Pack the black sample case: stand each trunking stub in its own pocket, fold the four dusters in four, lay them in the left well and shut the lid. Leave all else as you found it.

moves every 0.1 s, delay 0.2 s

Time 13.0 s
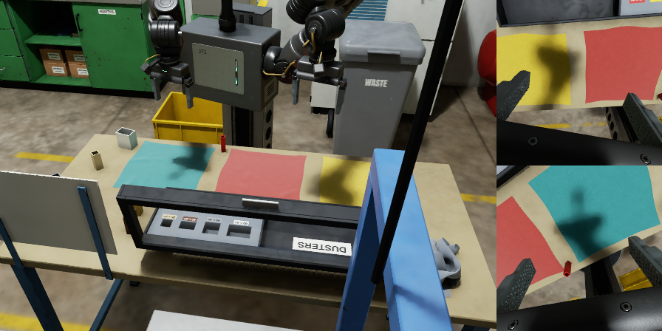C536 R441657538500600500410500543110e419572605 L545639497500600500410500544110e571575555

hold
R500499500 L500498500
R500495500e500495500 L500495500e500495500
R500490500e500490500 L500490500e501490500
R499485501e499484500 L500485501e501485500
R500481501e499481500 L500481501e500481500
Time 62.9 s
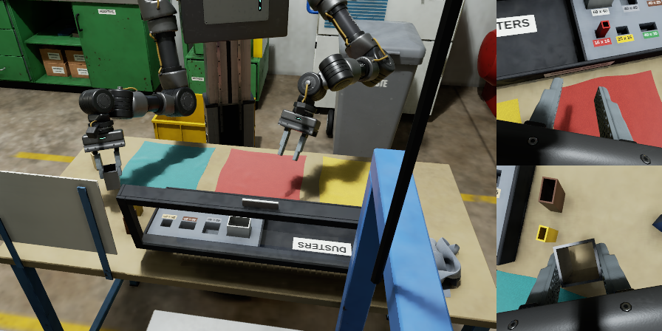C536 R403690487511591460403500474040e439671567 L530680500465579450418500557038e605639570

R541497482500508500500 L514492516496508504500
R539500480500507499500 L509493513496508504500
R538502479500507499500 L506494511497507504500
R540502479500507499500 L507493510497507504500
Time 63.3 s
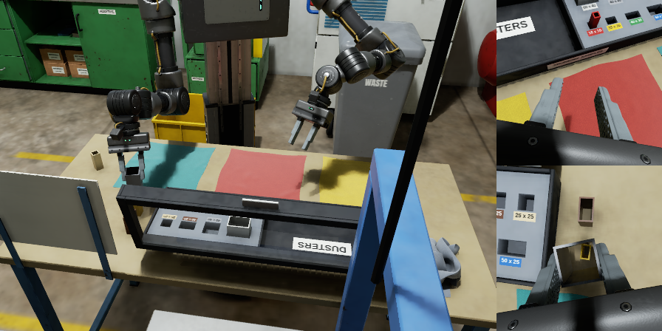C536 R421689480505591459401499486040e431673571 L537676508455574450426499567038e615638581

R540501479500506499500 L508494511496507504500
R540500479499506499500 L508494512496507505500
R540500479499507500500 L508494513497507505500
R539501478500507500500 L508494512497507504500
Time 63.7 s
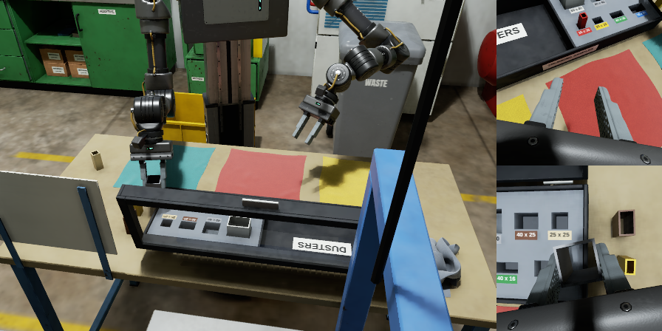C536 R440690470501591458400500498040e423671564 L540673513444567452434499575038e621637589

R538501478500507500500 L507493511496507504500
R539501478500507499500 L507494511496508504500
R539501479500507500500 L507494512497507504500
R538501480500506500500 L507494512497507504500
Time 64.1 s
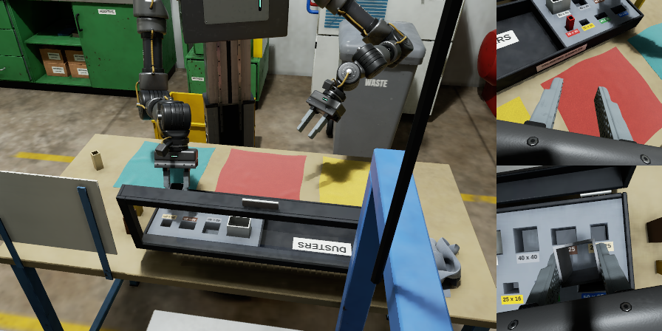C536 R456691462497591459400500508040e422666551 L543671518436562455442500581038e625634597

R533503482500505500500 L506495509497505504500
R527507485500503499500 L504497506498504503500
R520510488500502499500 L501498503
R515511491
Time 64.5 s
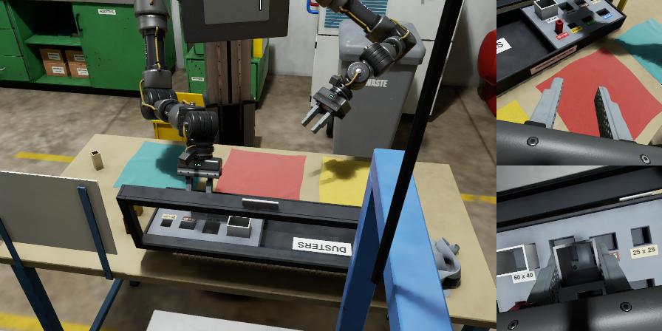C536 R468693456494591459401500514040e430659542 L545669521430557457447500585038e628632602

R509511494
R506510497
R502508499
R501505500
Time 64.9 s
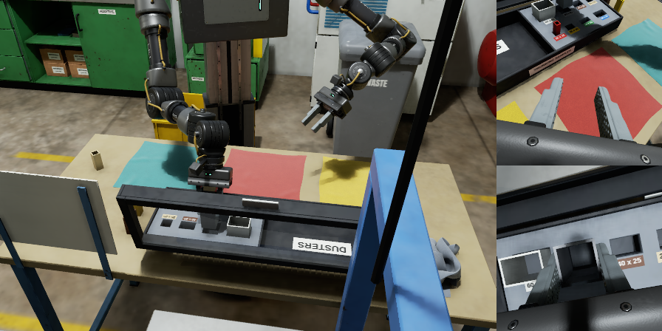C536 R473697453494591459401500515040e434658540 L545669521430557457448500585038e628632602

hold
hold
R499500500
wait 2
R500501500
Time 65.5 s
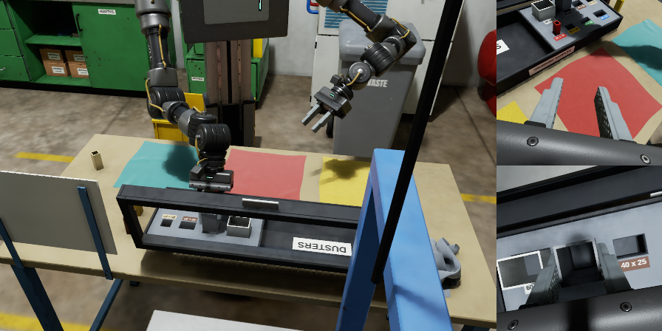C536 R473699453494591459401500515040e435658540 L545669521430557457448500585038e628632602

R500502500
R500504501
R500505501
R500505500
R500504500
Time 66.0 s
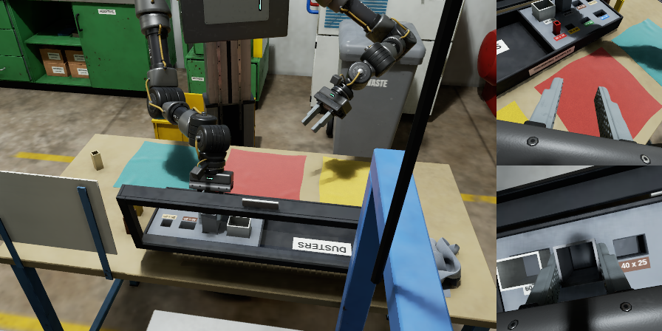C536 R473700453494591459401500515040e435658540 L545669521430557457448500585038e628632602

R500505500
R500506500
R500505500
R500505500
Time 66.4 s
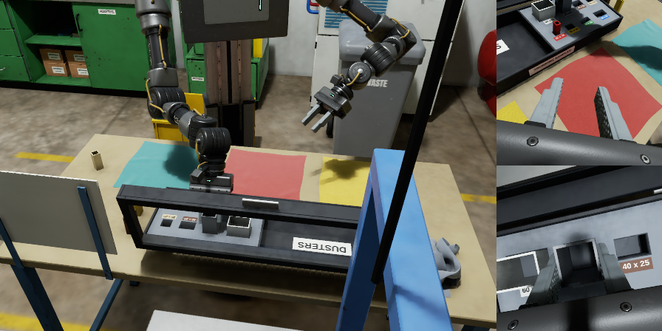C536 R473702453494591459401500515040e435658540 L545669521430557457448500585038e628632602

R500505501
R500505501
R500505500
R500505500
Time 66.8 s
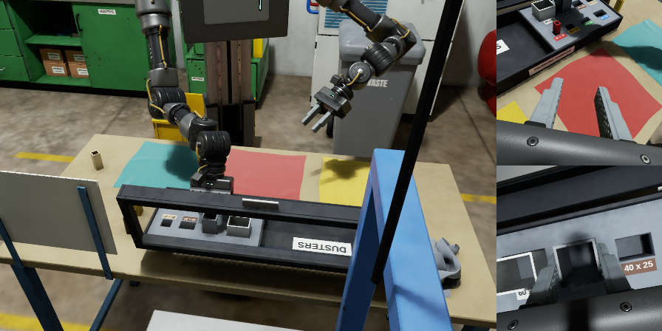C536 R473704453494591459401500515040e435658541 L545669521430557457448500585038e628632602

R500505500
R500505500
R500505500
R500504500
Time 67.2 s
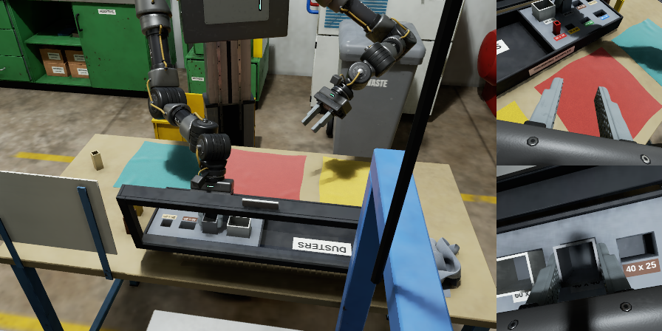C536 R473707453494591459401500515040e435658541 L545669521430557457448500585038e628632602

R500503501
hold
hold
R500500499500500500500
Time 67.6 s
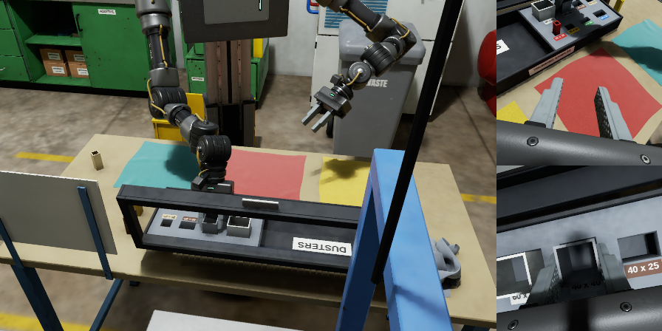C536 R473707453494591459401500515040e435658541 L545669521430557457448500585038e628632602

hold
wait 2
R500500500500500500511
hold
hold
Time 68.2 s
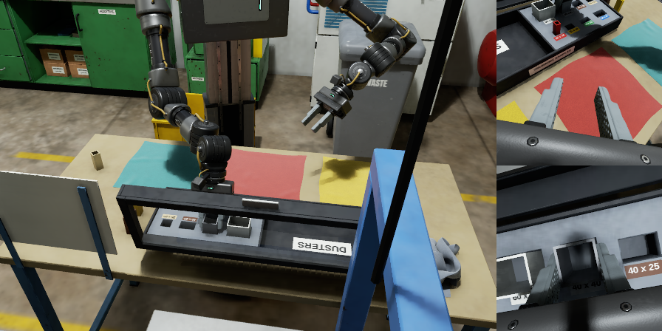C536 R473707452494591459401500515040e436658541 L545669521430557457448500585038e628632602

hold
hold
hold
R499498501 L500500500500500500529
R499495501 L500500500500500500540
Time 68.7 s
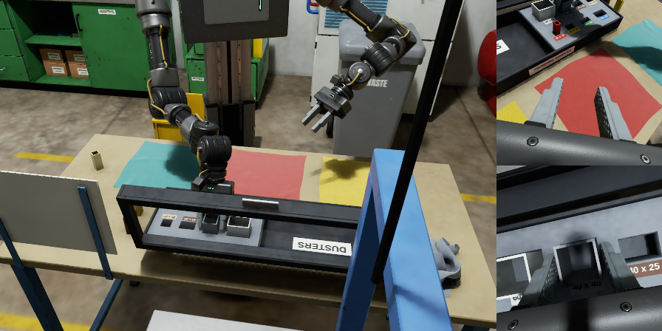C536 R474707452494591459401500515051e436658541 L545669521430557457448500585038e628632602

R499488501 L500500500500500500540
R500481501 L500500500500500500540
R498478500 L500500500500500500540
R495479501
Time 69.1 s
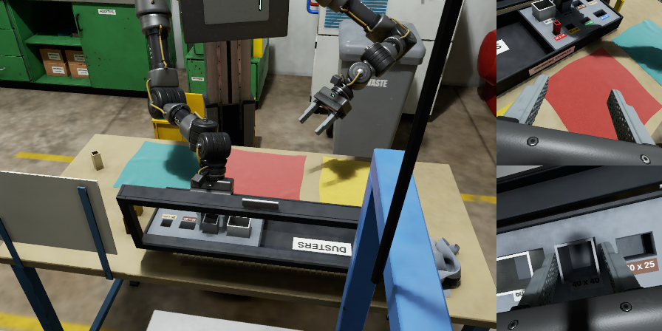C536 R473703453494591459401500515051e435658541 L545669521430557457448500585084e628632602

R486484502
R476489504501499500497
R465495506
R458499508500499500500
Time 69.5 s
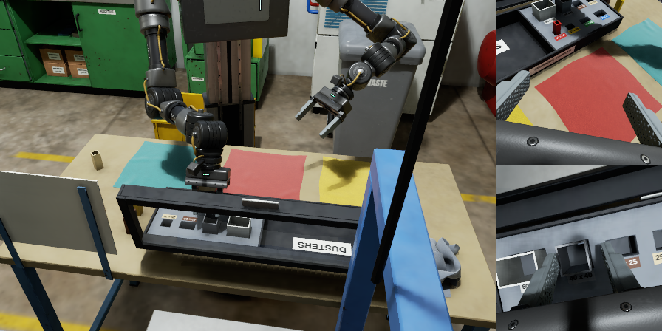C536 R468696454494591459401500515051e431659541 L545669521430557457448500585110e628632602

R454502509
R454502509500499500500
R454502508
R455501508500499501500
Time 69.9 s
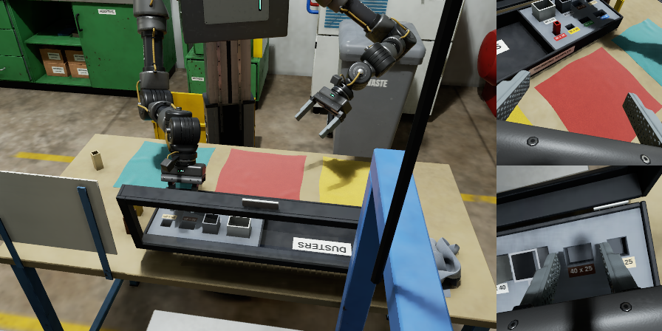C536 R447696457495591459401501513048e423664549 L545669521430557457448500585110e628632602

R455501508500499501497
R454502509
R455502509500499500500
R456503508
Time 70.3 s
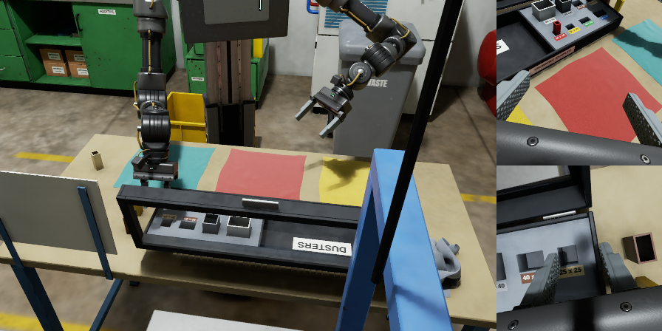C536 R431696460495591459401500511044e419668556 L545669521430557457448500585110e628632602

R464506507
R473509505
R485513503500500501500
R494517501
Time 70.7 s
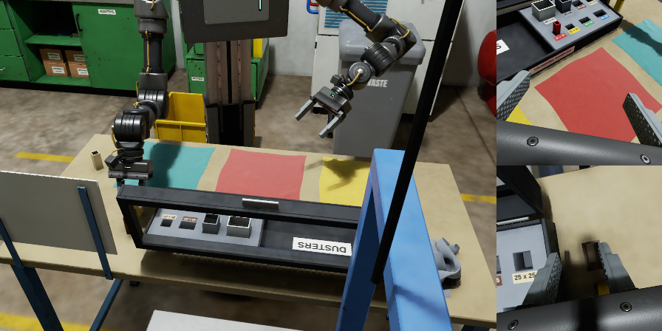C536 R416699463496591459401500511045e419670561 L545669521430557457448500585110e628632602

R498519500
R500520500
R500519500
R500518500
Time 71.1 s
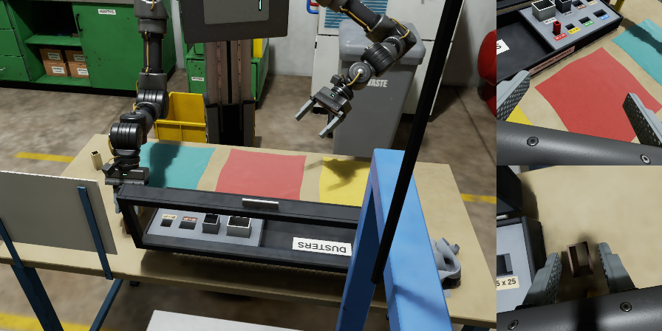C536 R414706463495591459401500510045e418671563 L545669521430557457448500585110e628632602

R500513500
R500508501
R500504501
hold
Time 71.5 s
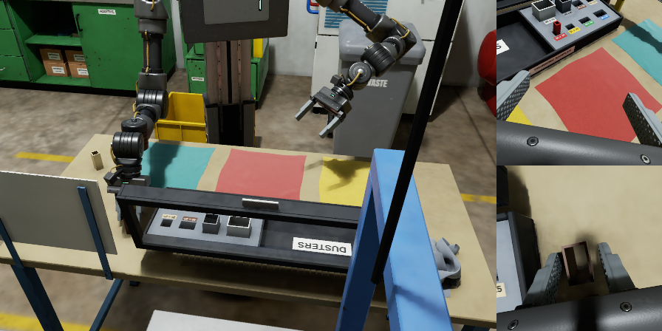C536 R414712464495591459401500510045e418671564 L545669521430557457448500585110e628632602

hold
hold
R500500500500500500496
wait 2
R500499500500500500496
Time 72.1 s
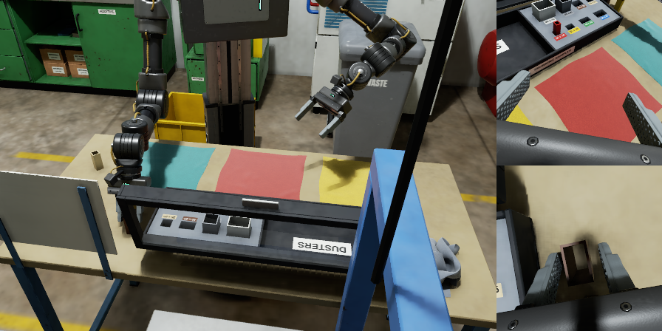C536 R414713464495591459401500510043e418671564 L545669521430557457448500585110e628632602

hold
R500500500500500500496
hold
R500500500500500500496
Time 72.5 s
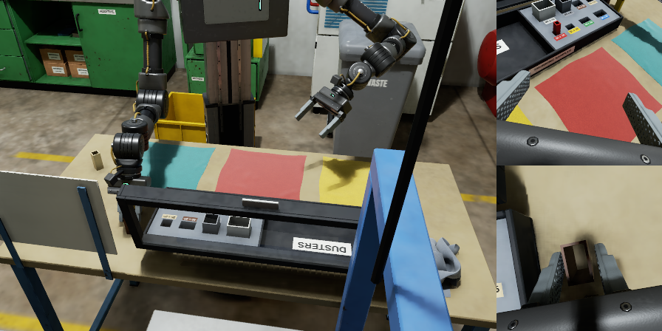C536 R414712464495591459401500510032e418671564 L545669521430557457448500585110e628632602

hold
R500500500499500500496
hold
R500500500500500500496
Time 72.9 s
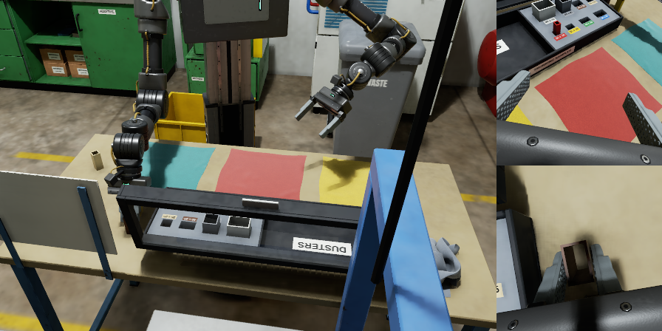C536 R414713463495591459401500510025e418671564 L545669521430557457448500585110e628632602

hold
R500500500500500500496
hold
hold
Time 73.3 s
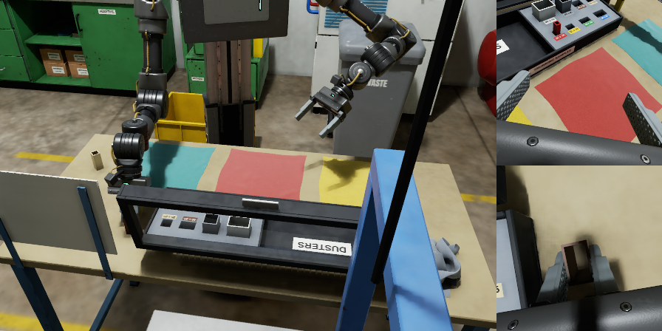C536 R414713463495591458401500510024e418671564 L545669521430557457448500585110e628632602

R500496500
R500490500
R500482500
R500476500
R500472500
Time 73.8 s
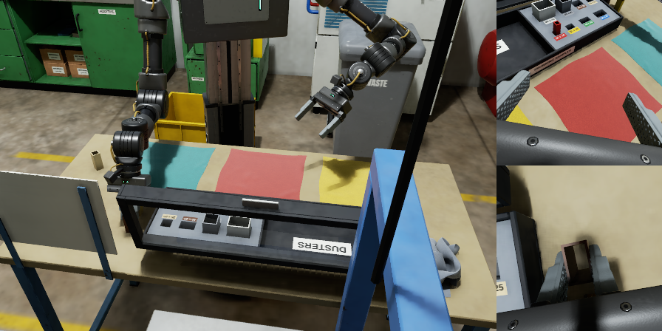C536 R414707463495591458401500510024e418671564 L545669521430557457448500585110e628632602

R500471500
R501473500501498500500
R503477499501495500500
R508484498500491500500
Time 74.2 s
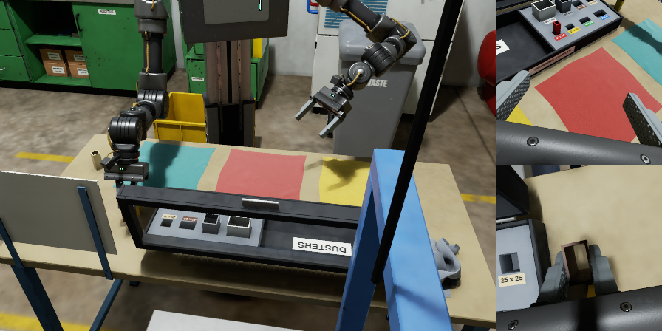C536 R415696463496591458400500508024e419670561 L545669521430557457448500585110e628632602

R512490498500487500500
R515494497500484500500
R516496497500483500500
R516497497500482500500
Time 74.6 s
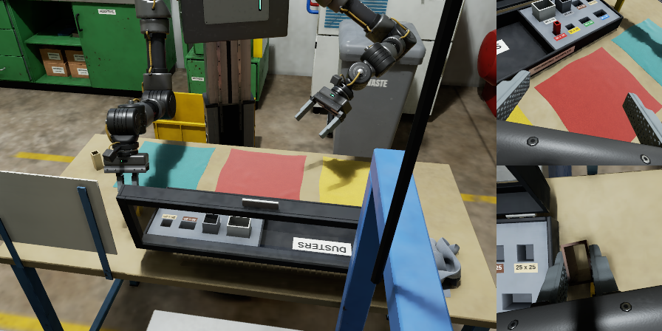C536 R419692463503591458400500492024e427669558 L545669521430557457448500585110e628632602

R516496497500482500500
R516497498500482500500
R516497499500483500500
R516496498500483500500
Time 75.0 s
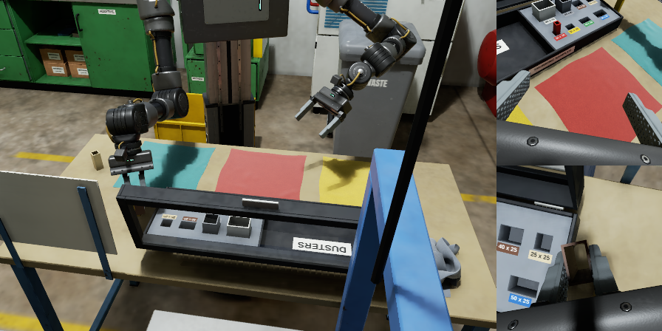C536 R426691462514591460406500467024e437666554 L545669521430557457448500585110e628632602

R516497498500482500500
R516497498500482500500
R516497498500482500500
R516496498500482500500
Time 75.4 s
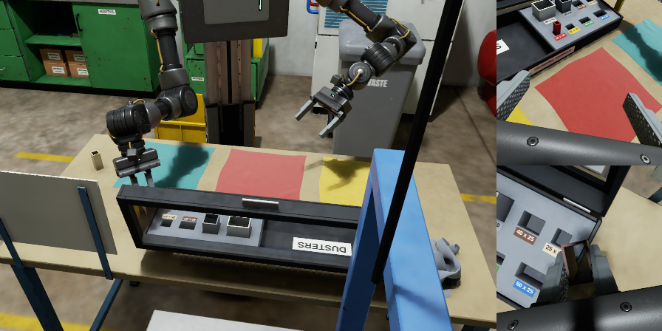C536 R432690461524591465417500444024e444662549 L545669521430557457448500585110e628632602

R515496499500483500500
R515496499500483500500
R515497499501482500500
R515497498500482500500
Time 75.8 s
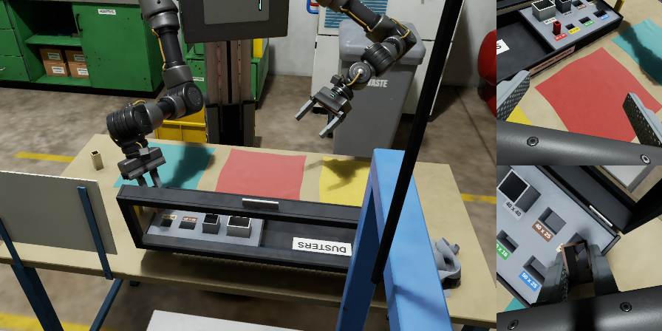C536 R439688460532591472434500425024e448658544 L545669521430557457448500585110e628632602

R515497498500482500500
R515497499500482500500
R515496499500482500500
R515497500500483500500
